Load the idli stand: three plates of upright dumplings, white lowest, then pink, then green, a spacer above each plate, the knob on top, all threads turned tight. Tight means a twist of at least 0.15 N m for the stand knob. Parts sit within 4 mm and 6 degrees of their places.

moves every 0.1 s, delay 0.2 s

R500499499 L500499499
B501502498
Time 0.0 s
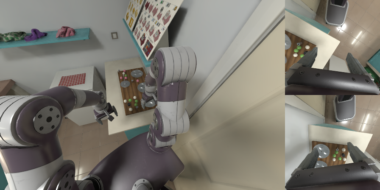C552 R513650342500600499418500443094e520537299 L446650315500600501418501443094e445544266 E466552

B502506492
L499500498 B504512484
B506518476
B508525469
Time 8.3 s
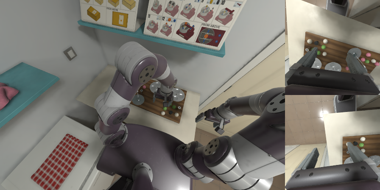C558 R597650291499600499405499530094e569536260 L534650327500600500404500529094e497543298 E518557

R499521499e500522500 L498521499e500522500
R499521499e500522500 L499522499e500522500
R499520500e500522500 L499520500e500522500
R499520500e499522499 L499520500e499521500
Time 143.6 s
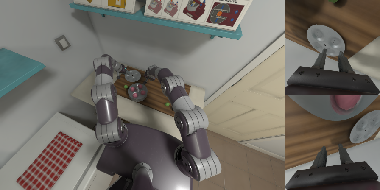C558 R517675404493589545408476532039e537594318 L462675426535584540408525530040e451587345 E518557

R501501502
hold
hold
L501499499
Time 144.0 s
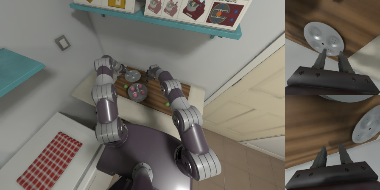C558 R517677409492589545407476530039e537599320 L462674426535584541407524529040e451587346 E518557

hold
hold
hold
R506498505503500499500 L498499507
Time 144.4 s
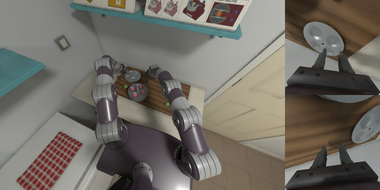C558 R517677409492589545407476530039e537599319 L462675426535584541407524529040e451587346 E518557

R511498511506501498500 L495499515
R513498513507502498500 L495499518
R511498511507502499500 L495499516
R507498506 L497498509
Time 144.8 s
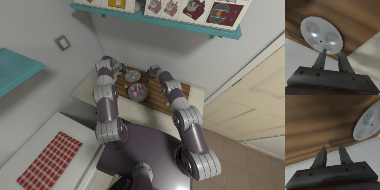C558 R521677413494586551407476529039e538601320 L460675431535584541407525529040e451593348 E518557

hold
R502499498
hold
hold
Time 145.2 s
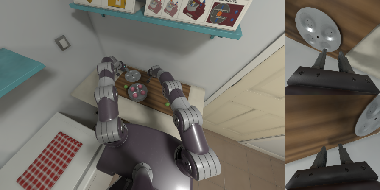C558 R522677415495584554408476529039e539601320 L459675434535584541407525529040e450596349 E518557

hold
L501507498
L501516498
L501520498
L500517498
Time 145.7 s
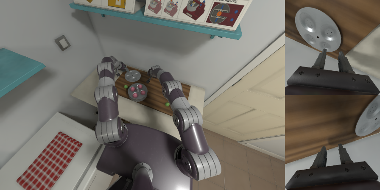C558 R522677415495584554408476529039e539601320 L460677434535584541407524529040e450598349 E518557

L500509498
hold
L501498498
hold
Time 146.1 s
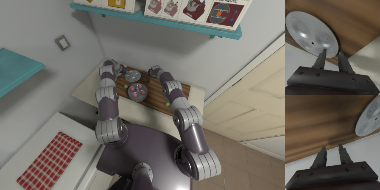C558 R522677415495584554408476529039e539601320 L459683434535584541407525529040e450602349 E518557

hold
hold
L506499497
L511498495
L518498493
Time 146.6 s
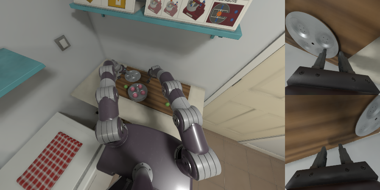C558 R522677415495584554408476529039e539601320 L460683434535584541407524529040e450602349 E518557

L523498491
L528499490
L529498489
L530498489
